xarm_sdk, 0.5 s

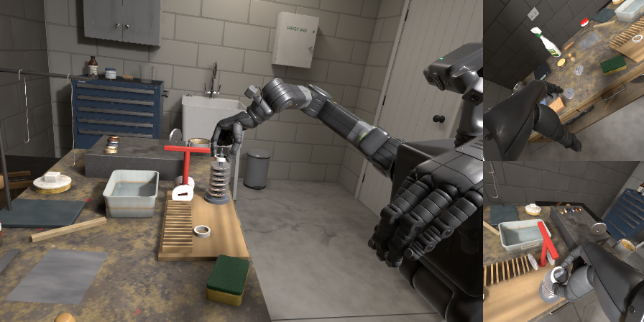R 552 -278 149, 24 24 -94, 72 -69 0, 21, tips 16 20 124, 15 68 125, 7 44 66, -10 42 59, -22 40 54. L 381 281 238, 0 0 -100, -100 0 0, 96, tips 15 12 123, 21 -106 124, 4 -106 125, -13 -107 122, -28 -104 102. Base. Camera 657 542 411, -19 -93 -32, -98 16 12
right.set_servo_cartesian([552.1, -277.9, 149.2, 179.8, -20.0, 46.1])
right.set_gripper_position(189)
right.move_thumb(15.5, 19.9, 124.3)
right.move_index(14.6, 68.0, 125.3)
right.move_middle(6.6, 44.4, 65.8)
right.move_ring(-10.2, 41.6, 59.1)
right.move_little(-21.9, 40.2, 53.6)
left.set_servo_cartesian([380.5, 281.0, 237.9, 179.9, -0.1, -90.1])
left.set_gripper_position(850)
left.move_thumb(15.0, 12.0, 123.1)
left.move_index(21.1, -105.6, 124.2)
left.move_middle(4.0, -106.2, 125.3)
left.move_ring(-12.6, -106.9, 121.5)
left.move_little(-28.1, -104.4, 102.2)
base.move(0.0, 0.0, 0.0)

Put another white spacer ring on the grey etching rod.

right.set_servo_cartesian([552.1, -277.6, 137.0, 179.8, -20.0, 46.1])
right.set_gripper_position(54)
right.move_thumb(15.6, 24.3, 123.8)
right.move_index(15.4, 63.6, 124.7)
right.move_middle(6.5, 44.6, 66.1)
right.move_ring(-10.3, 41.6, 59.1)
right.move_little(-21.6, 40.2, 53.7)
left.set_servo_cartesian([380.7, 280.8, 237.9, 180.0, -0.1, -90.1])
base.move(0.0, -0.1, 0.0)
